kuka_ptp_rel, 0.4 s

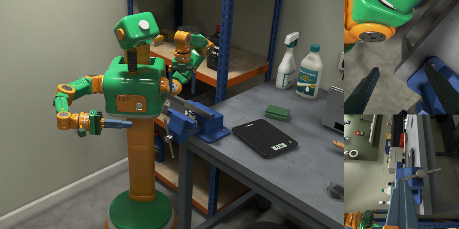R joints 105 20 -113 46 19 72 0, 456 47 1021, -8 99 -7, -1 -7 -100, 0. L joints 28 143 21 109 -21 111 -150, 167 224 1022, 0 0 -100, 0 100 0, 80. Torso joints 633. Camera 1660 280 1765, -86 -6 -50, -7 100 1

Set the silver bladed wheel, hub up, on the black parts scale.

R: PTP_REL {A1 -0.08, A2 -0.04, A3 0.01, A4 -0.12, A5 -0.01, A6 0.06, A7 -0.02}
L: PTP_REL {A1 -5.02, A2 2.50, A3 3.87, A4 -6.82, A5 -0.38, A6 -1.64, A7 18.18}
L: GRIP(59.0)
